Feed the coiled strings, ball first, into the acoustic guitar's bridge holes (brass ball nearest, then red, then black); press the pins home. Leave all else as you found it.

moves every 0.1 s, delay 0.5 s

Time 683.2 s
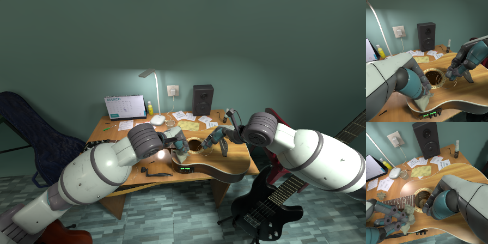C540 R521620348428569490525539589000t512558651i526557653m508556578e647597264 L500623344547588500500500400000t513446652i526440653m509445585e378619268 E494540

Li500497501
Lm500500499
Lt506500500
R501499500 L500499500t506501500i502496501
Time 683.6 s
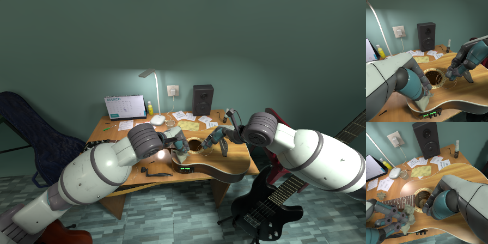C540 R521620348428569490525539589000t512558651i526557653m508556578e647597264 L500623344547588500500500400000t513447651i527440654m509446586e378619268 E494540

R502491501 L498492499t505505501i501493502m500500501
R503481501 L495484497t505513502i501485503m500500505
R503475502 L491480496502501501500t503518501i499481502m500500507
R503474502 L490482497504503503500i498485500m500500506
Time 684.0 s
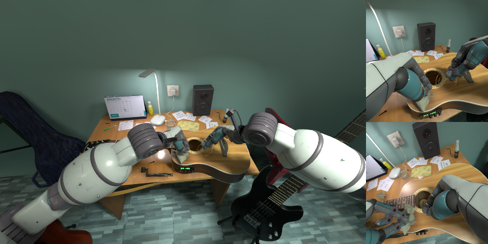C540 R521620348428569490525539589000t512558651i526557653m508556578e647597264 L500623344547588500500500400000t514447651i527439654m509445586e378619268 E494540

R503475502 L489485498507506505500t501508500e485485502
R504474502t509496501i500505502m500499503 L488488498510508507500i498497499e482484499
R505474501t508494501i500507502m500498506 L487491497512508508500t501500501i497500500e481485495
R507473501m500498509 L487491497512509508500i497501500
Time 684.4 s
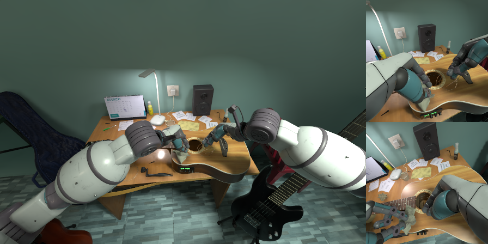C540 R522615348428568490525539589000t512558651i526557653m508556578e647596265 L499619343547588500500500400000t519455652i529429656m509446588e378618268 E494540

R510474500t508497501i501505501m500499509 L487492497512509508500
R513473500t507498501i501504502m500500504 L488492498511509507500t501499500i499501499
R514474499m500501500 L492494498508506505500
R514474498t506497501m500500498
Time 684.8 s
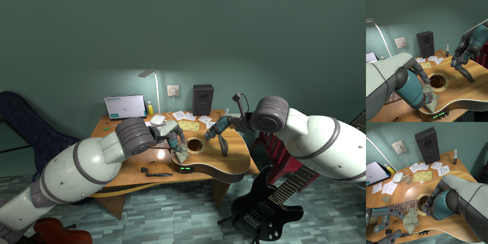C540 R523604349428569491525539589000t512557651i526558653m508556579e648592268 L494613342540591507491511401014t520466652i526417656m509446593e372612268 E494540

R514473499m500500498
R514473499t505495502i500507502m500500501
R515473499t505496502i501507502m500500502
R514474498e508483496
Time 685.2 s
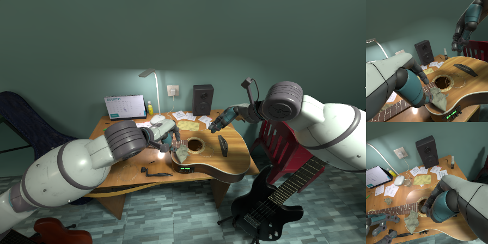C540 R528594349428569491525539589000t513556650i528559653m508554588e650587269 L489610342532593517477525406013t520466653i524419655m509446593e365607265 E494540

R509483499t505496501e506487497
R504493500t504496501
hold
Rt504497501i501507502
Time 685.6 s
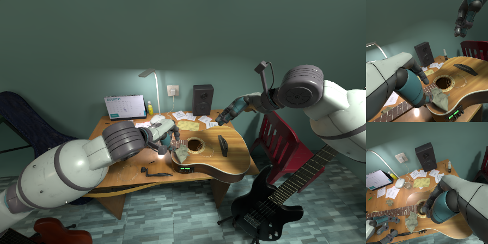C540 R533584349428569491525539589000t513555650i528559653m508554586e653580268 L488609342531593518476526407013t521465653i524419655m509446593e364606265 E494540

Rm500500498 Lt501499500
Rt504497501i502508503m500500499 L504505501501502500500t501504500i499495500
Rt503491501i501513504m500500501 L514515501502507501500t500507500i498492500
Rt503484502i500520504m500500505 L522524502504512502500t500508500i498492500
